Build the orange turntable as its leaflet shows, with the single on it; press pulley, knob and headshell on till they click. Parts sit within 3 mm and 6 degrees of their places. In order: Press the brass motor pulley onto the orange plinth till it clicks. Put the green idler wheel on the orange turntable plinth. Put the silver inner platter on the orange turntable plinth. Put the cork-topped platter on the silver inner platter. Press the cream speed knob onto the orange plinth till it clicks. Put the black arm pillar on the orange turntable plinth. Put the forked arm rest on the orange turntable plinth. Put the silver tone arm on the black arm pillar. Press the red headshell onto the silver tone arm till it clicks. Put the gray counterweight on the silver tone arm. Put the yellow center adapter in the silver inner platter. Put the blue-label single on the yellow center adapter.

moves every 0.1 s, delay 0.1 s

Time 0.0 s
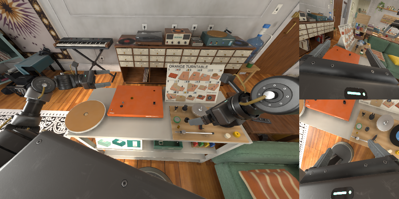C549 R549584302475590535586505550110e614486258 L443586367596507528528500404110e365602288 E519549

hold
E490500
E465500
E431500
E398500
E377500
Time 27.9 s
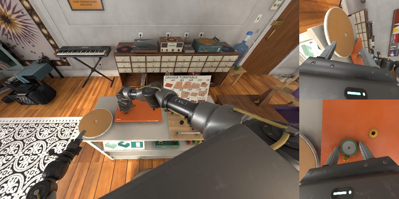C549 R449680379487594532592500538060e510584338 L386666316499537593550420533076e418644197 E476549

R543473492499504500500
R555477494500506500500
R557481494500506500464
R559485494500507500500e556487519
R559486494499507500500
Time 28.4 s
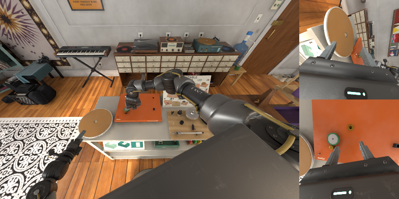C549 R467669376489594533595500532056e531578349 L386666316499537593550420533076e418644197 E476549

R560488494499507500500
R560489494500506500500
R560491494500506499500
R560492494500506499500
R560493494500507500500
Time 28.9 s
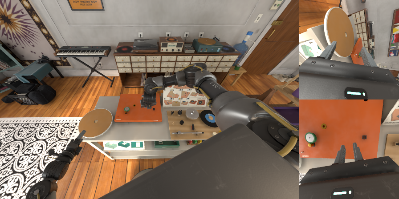C549 R497663373492594535598500521024e558573354 L386666316499537593550420533076e418644197 E476549

R561493494500507500500
R561493493499507500500
R560494494499506499500e552489488
R560494494500506499500e552490484
R558495495500506500500e552490480
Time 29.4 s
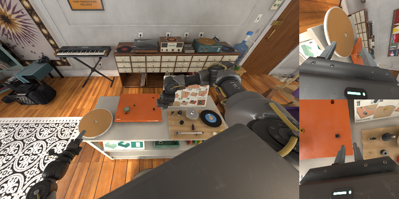C549 R526660370496594535599500510024e585570350 L386666316499537593550420533076e418644197 E476549

R560496496500507500500e554491476
R561496498500507500500
R561498500500507500500
R559499500500506500500
R560501498500506500500
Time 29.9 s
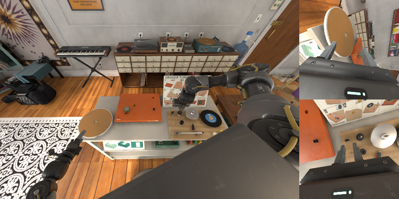C549 R555658369500594535600500499024e611565338 L386666316499537593550420533076e418644197 E476549

R559503495500506500500
R559505490500507500500
R554507487501506500500
R539512490501504500500
R522516497500502500500
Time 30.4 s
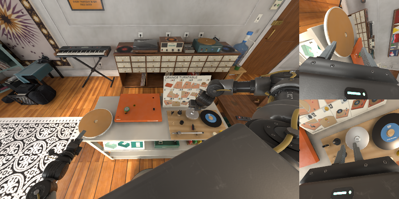C549 R584660365504593535599500488024e630561320 L386666316499537593550420533076e418644197 E476549

R508512501
hold
hold
hold
hold
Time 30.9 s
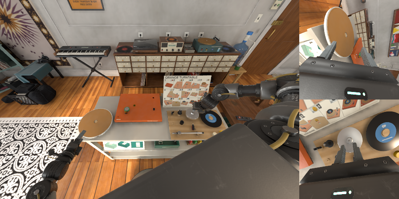C549 R590664364504594535599500486024e633561317 L386666316499537593550420533076e418644197 E476549

hold
hold
R499500501
hold
R499500500
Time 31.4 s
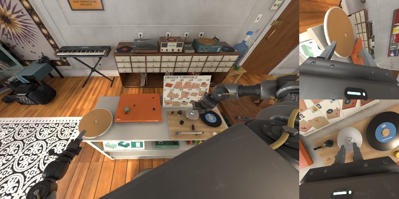C549 R590664365504593535599500486024e633561317 L386666316499537593550420533076e418644197 E476549

hold
hold
hold
R500508503
R501517506
R501525509
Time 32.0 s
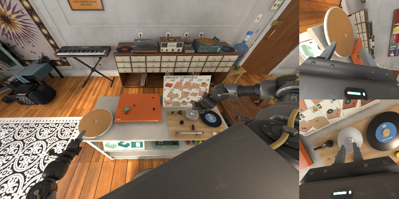C549 R590665365504593535599500486024e632562318 L386666316499537593550420533076e418644197 E476549

R501527510e487511513
R501523509
R501516506
R501508502
hold
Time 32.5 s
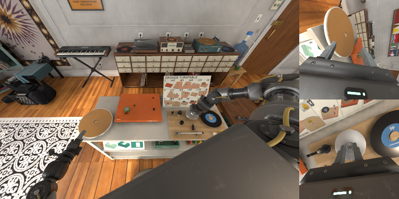C549 R590676369504594535599500486024e627567322 L386666316499537593550420533076e418644197 E476549

hold
hold
R500500500500500500476
hold
hold
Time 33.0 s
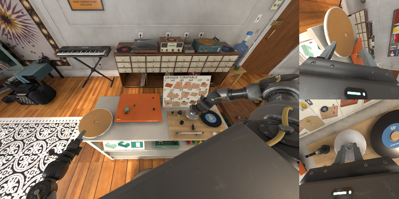C549 R590677369504593535599500486020e627567323 L386666316499537593550420533076e418644197 E476549

R500499500
hold
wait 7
R500486500
R499472500
R493461501501499500500
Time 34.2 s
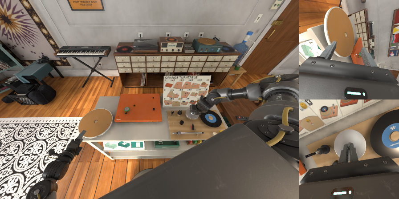C549 R590675369504594535599500486007e629565321 L386666316499537593550420533076e418644197 E476549

R484457502501498500500
R467459506501495500500
R455464509500493500500
R446472511500491500500
R443476512500490500500e468495533
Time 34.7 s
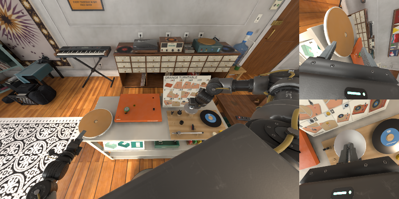C549 R580658371503593536600500492007e627562324 L386666316499537593550420533076e418644197 E476549

R442479511500490500500
R441482511500490500500
R439486510500490500500
R440489510500490500500
R440492511501490500500
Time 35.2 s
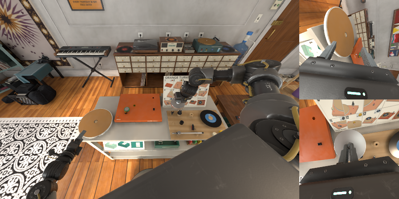C549 R552649377497594535600500509007e609561340 L386666316499537593550420533076e418644197 E476549

R440494511501490501500
R439495511501489501500
R439495510500489500500e451500519
R439496510500490500500e448497517
R440498510500490500500
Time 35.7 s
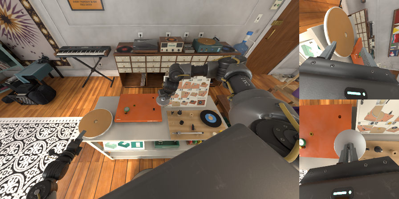C549 R522647382490594534596500527007e586562351 L386666316499537593550420533076e418644197 E476549

R440500511501490501500
R440502511501490501500
R441505510500490500500
R441508510500490500500
R443513509500490500500
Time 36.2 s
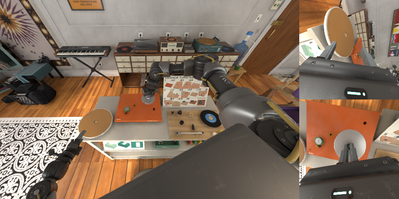C549 R492648388485594532590501543007e560563356 L386666316499537593550420533076e418644197 E476549

R445518509501490501500
R448523508501491501500
R455525508501492500500
R472524505
R488520502
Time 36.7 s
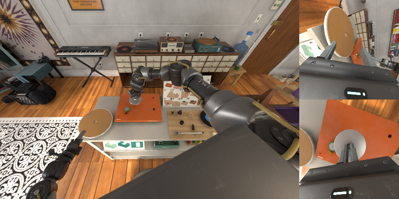C549 R464659393479594528582501558007e530571351 L386666316499537593550420533076e418644197 E476549

R500514500
R503506500
hold
hold
hold
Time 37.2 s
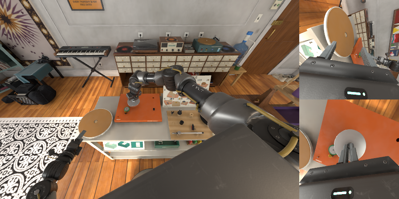C549 R463665393479594529582500558007e528574349 L386666316499537593550420533076e418644197 E476549

hold
R500500500
R500503500
R500505500
R500505499
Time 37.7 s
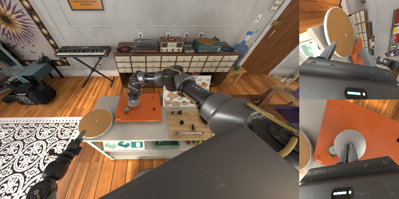C549 R463665393479594529582500558007e528575349 L386666316499537593550420533076e418644197 E476549

R500504499
R501504499
R500505500
R500505500
R500505500
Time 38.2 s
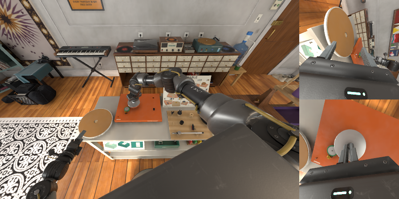C549 R463668393479594529582500558007e527577349 L386666316499537593550420533076e418644197 E476549

R500505500
R500505500
R500505500
R500504500
R500505500
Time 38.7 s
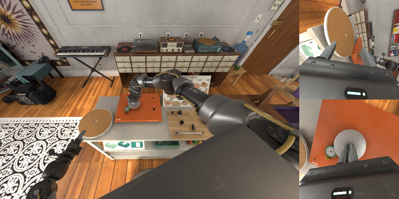C549 R463672393480594528582500558007e526579348 L386666316499537593550420533076e418644197 E476549

R500505500
R500505499
hold
hold
R500499500
